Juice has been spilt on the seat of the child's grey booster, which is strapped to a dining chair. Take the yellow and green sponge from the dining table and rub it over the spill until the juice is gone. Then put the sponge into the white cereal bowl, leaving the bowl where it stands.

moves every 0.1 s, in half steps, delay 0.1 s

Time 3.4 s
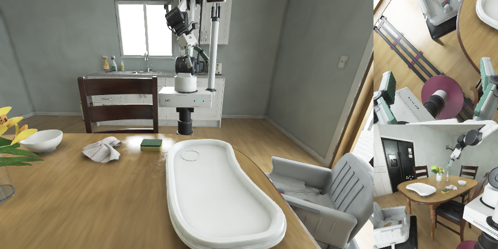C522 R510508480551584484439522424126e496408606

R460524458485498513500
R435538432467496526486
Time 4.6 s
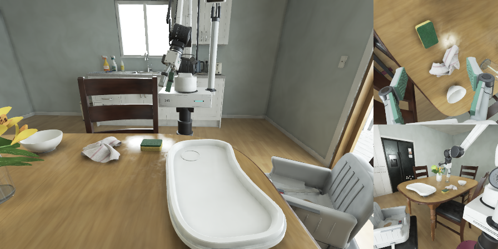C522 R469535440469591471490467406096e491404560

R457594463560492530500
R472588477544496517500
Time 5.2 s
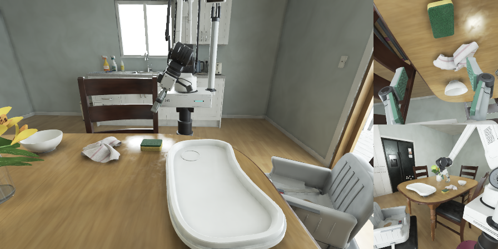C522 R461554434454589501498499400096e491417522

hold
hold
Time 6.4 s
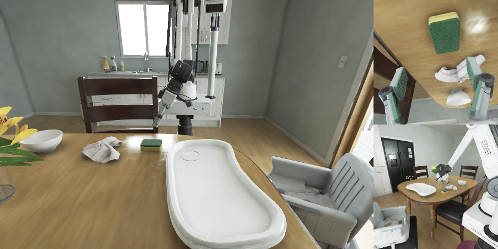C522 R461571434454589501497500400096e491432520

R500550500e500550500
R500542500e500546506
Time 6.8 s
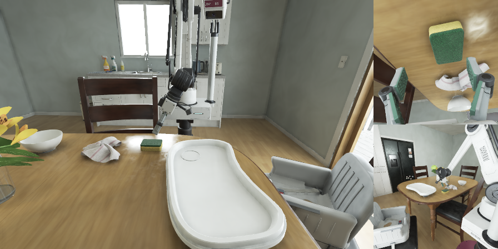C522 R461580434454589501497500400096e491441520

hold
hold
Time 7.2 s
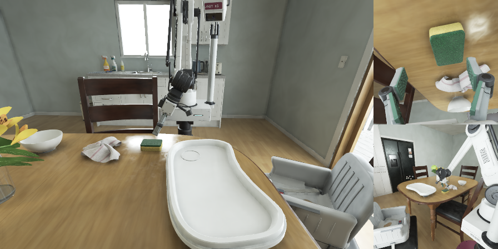C522 R461580434454589501497500400096e491443521

hold
R502502490500498500500
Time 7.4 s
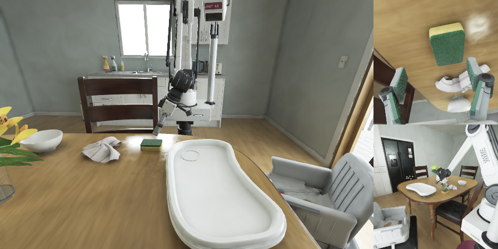C522 R461580434454589501497500400096e491443521

R501508480
R498520467501496502500
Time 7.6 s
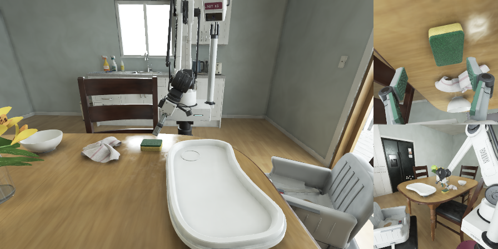C522 R461580433454589501498500400096e491443521

R494534463501496502500
R484548469
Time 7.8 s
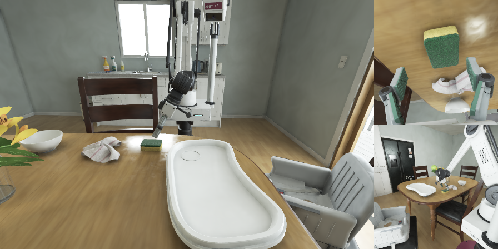C522 R461582430454589500499500400096e491445519

R477554483500498500500
R472554495
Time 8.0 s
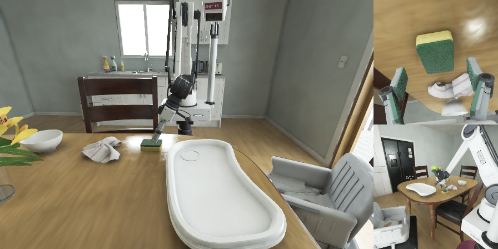C522 R459587427454589500500500400096e490448514

R475548498500498500488
R480536499
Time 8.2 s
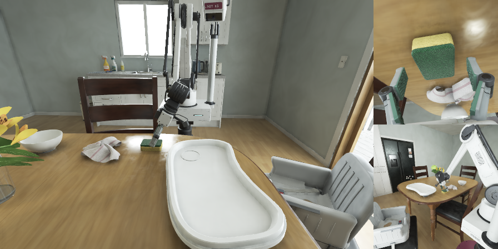C522 R457592427454589500500500400096e489450510

R489524499
R494512500
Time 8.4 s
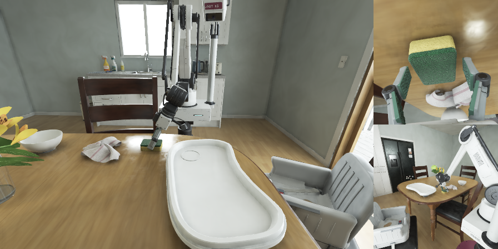C522 R455595427453589500501500400084e488452507

hold
hold
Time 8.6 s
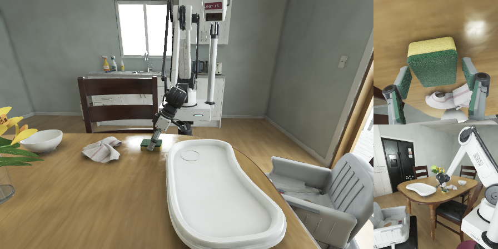C522 R455596427453589500501500400084e488453506

R500500500500502500460
R500500500500500500460
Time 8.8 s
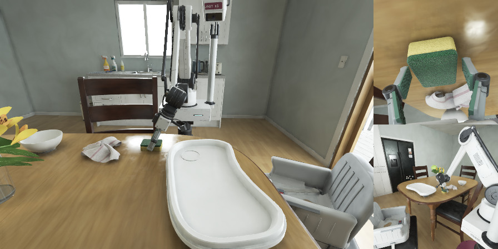C522 R455596427454589500501500400084e488453506

R500500500500500500460
R500500500500500500466
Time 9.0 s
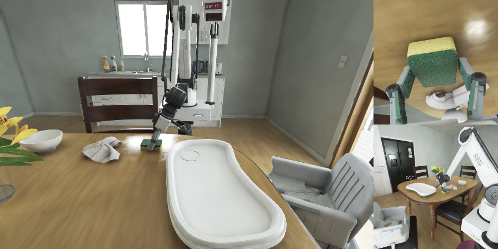C522 R455596427454589500501500400067e488453506

hold
hold
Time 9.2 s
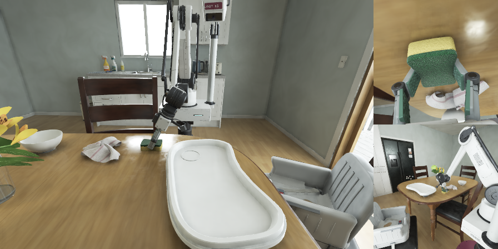C522 R455596427454589500500500400046e488453506

hold
hold
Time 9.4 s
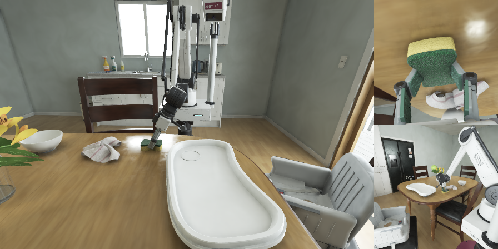C522 R455596427453589500500500400043e488453506

R500500500500500500496
R500492500
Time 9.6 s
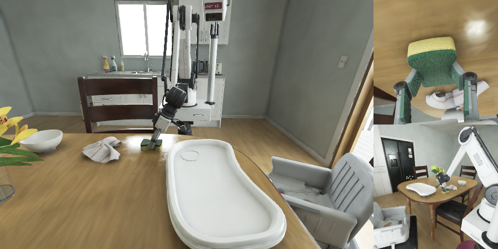C522 R455596427453589500500500400042e488453506

R500478500
R498458501
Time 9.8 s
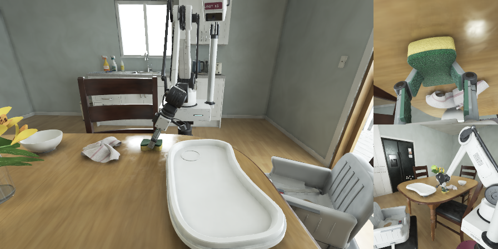C522 R455595427453589500500500400042e488453506

R498444501
R500444500
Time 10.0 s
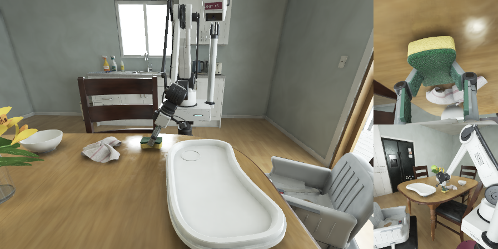C522 R455591427454589500500500400042e488451509

R500454500
R500474500
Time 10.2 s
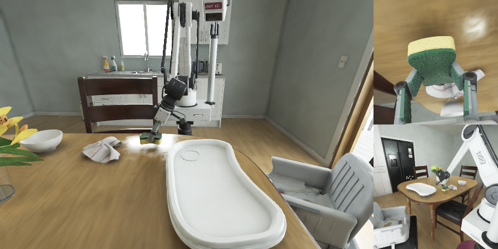C522 R455586427454589500500500400042e488448513

hold
R500498500
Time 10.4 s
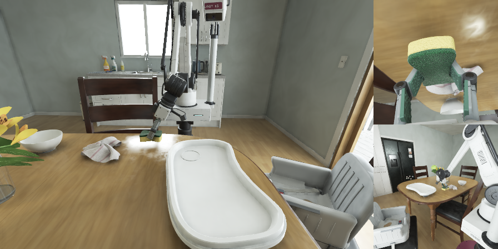C522 R455584427454589500500500400042e488447515

hold
hold
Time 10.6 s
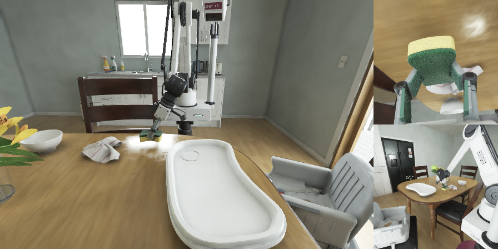C522 R455583427454589500500500400042e488447515

R510486499500498500500
R523468499500494500500
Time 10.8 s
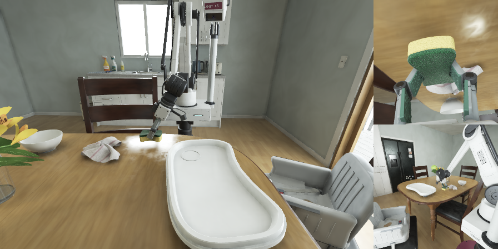C522 R455583427454589500500500400042e488447515

R551440495500480500500
R576424492500466500500
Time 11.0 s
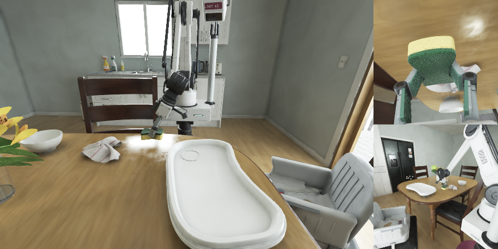C522 R457580427454589499503500400042e489446517

R601428491499450498500
R615448492499438498500
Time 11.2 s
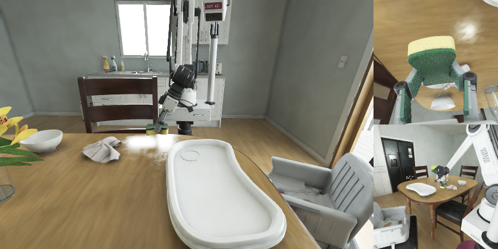C522 R465573426454589494514501401042e491442523

R620472491500430500500
R618488492500428500500
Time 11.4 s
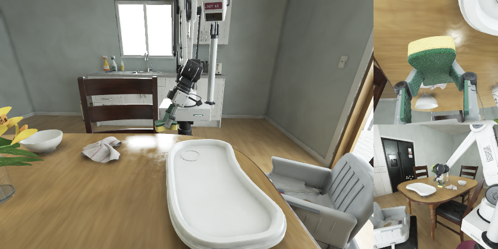C522 R475568425457589485534500406042e494439529

R615496492500426500500
R613500492499426498500
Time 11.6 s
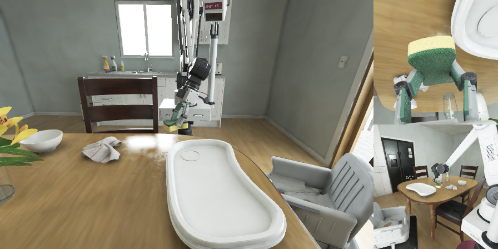C522 R486567424461589475554501416042e497438534

R614502493499426498500
R614502493499426498500
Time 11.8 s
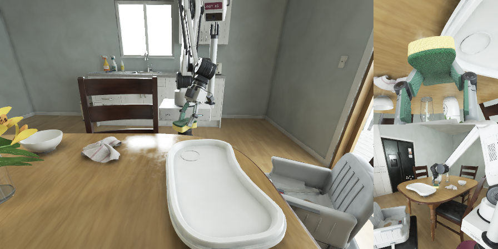C522 R496567423467589467572501431042e498437536

R617500494500426500500
R617500494500426500500
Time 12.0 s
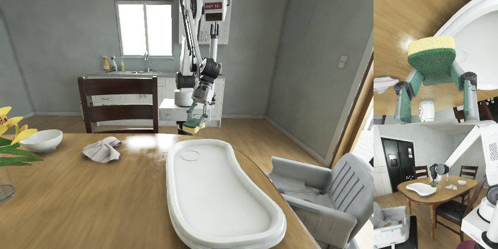C522 R506567423476588460586501449042e500436539

R615502492499428498500
R617502494499428498500
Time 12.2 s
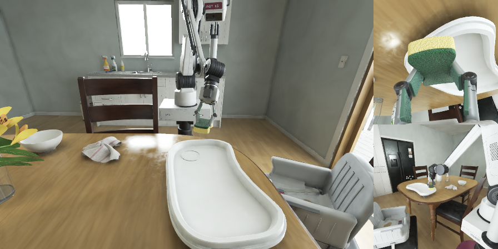C522 R517567422485588456595501470042e501436540

R617500494500426497500
R619500494500426497500
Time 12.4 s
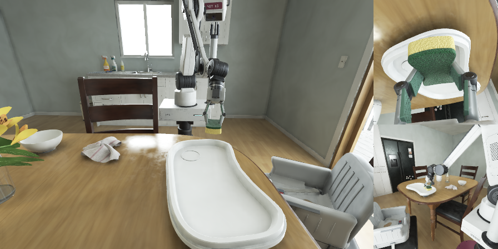C522 R527567421495588453600501491042e502436540

R619500494499426498500
R619502494499426498500
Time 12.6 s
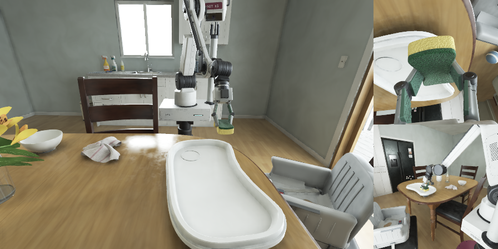C522 R538567421506588454599501514042e503436539

R619504494499426498500
R621508493500426497500
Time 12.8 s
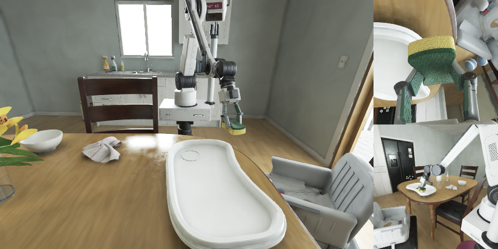C522 R549567420516588456593501536042e505437538

R622512491500426497500
R627518490499426496500
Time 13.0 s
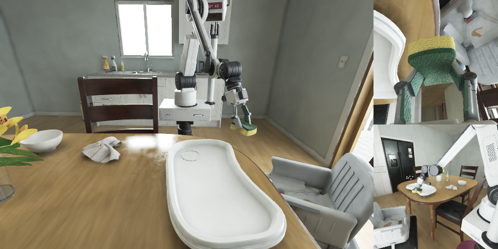C522 R560568419526588460582501557042e507438534

R633528485499432496500
R636540479499440496500
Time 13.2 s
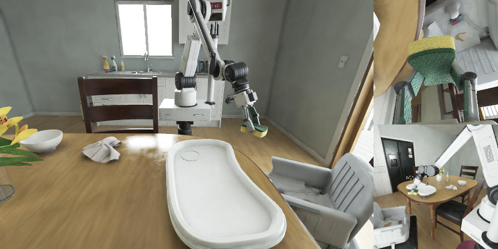C522 R568569419533588465572501570042e510441530

R634554474500454497500
R618562471500468497500
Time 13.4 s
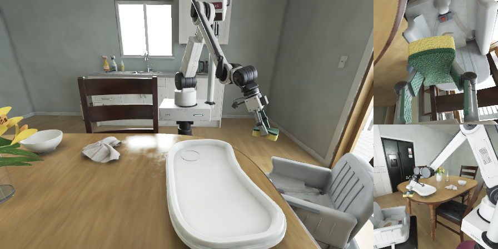C522 R583573416541587474553501585042e515445523

R588556473500482497500
R557544480
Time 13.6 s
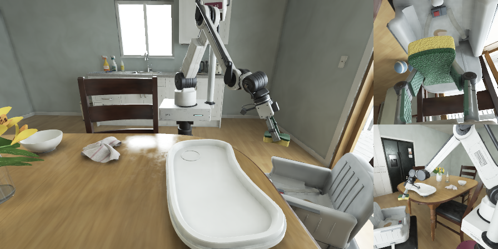C522 R594579413544587478545500589042e521451516

R528524489499496498500
hold
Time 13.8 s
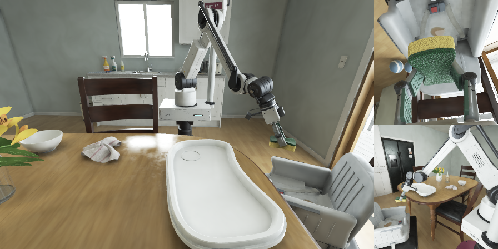C522 R598583412545587478544500590042e524455512

R502502499
hold
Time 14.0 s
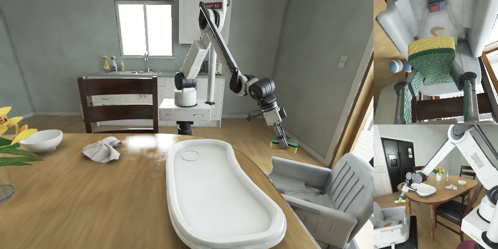C522 R599583411545587478543500590042e525456511

hold
R507516496
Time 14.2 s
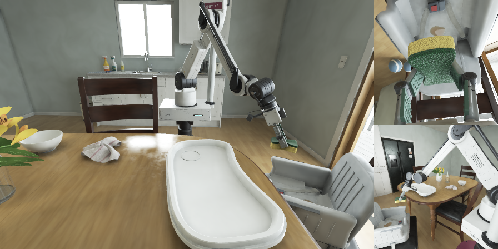C522 R599583411545587478543500590042e525456511

R518534493
R535568485
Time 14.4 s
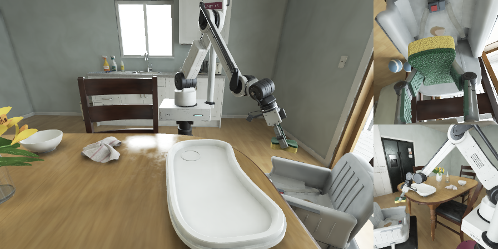C522 R600585411545587478543500590042e526456510

R549592481
R562614477
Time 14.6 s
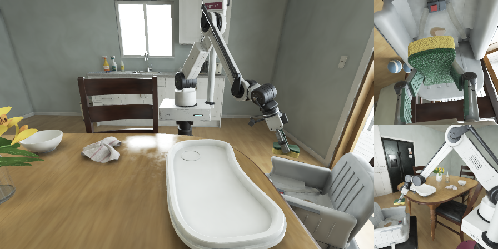C522 R603591410545587478543500590042e528460507

R567622476
R567624476
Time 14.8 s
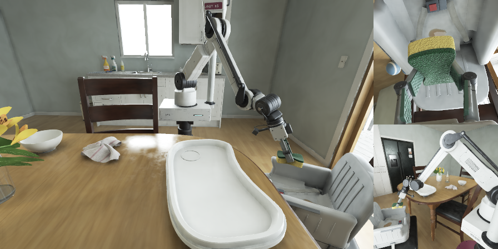C522 R609602407545587478543500590042e533467502

R565624475
R565626475
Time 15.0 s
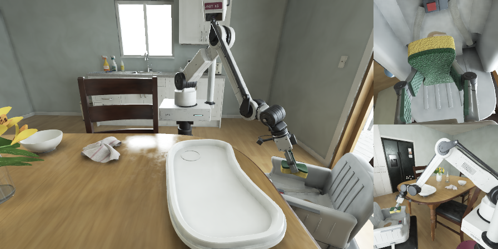C522 R615613405545587478543500590042e539476497

R565626475
R564624476
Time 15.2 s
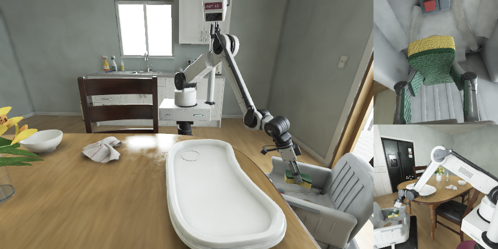C522 R621624403545587478543500590042e544487492

R558620478
R544604483
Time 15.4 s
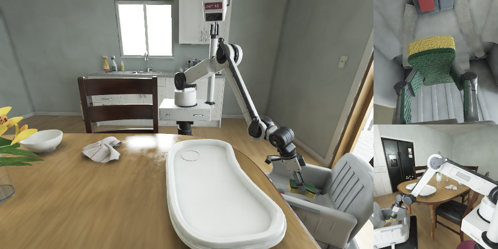C522 R626636400545587478543500590042e548498489

R533582487
R533552487
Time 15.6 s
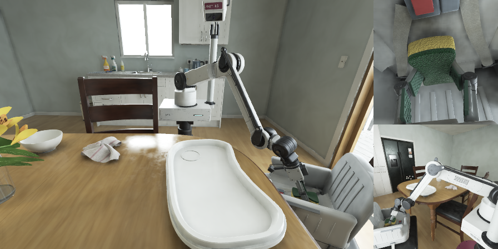C522 R630645399545587478543500590042e552508486

R535528480
R509510471
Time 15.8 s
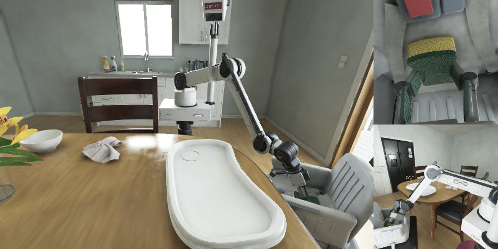C522 R633649397545587478543500590042e553515485

R475506469
R453504488
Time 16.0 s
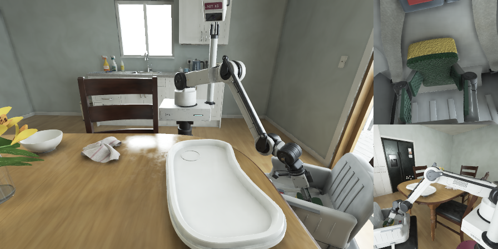C522 R634650395545587479543500590042e554518485

R452504518
R477502547
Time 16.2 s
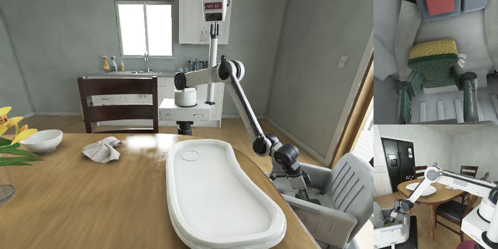C522 R630650394546586478543500590042e552518484

R504502560
R535502546
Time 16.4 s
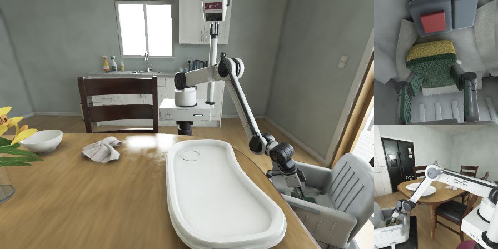C522 R628650398546586478543501590042e551514484

R552502521
R545502479
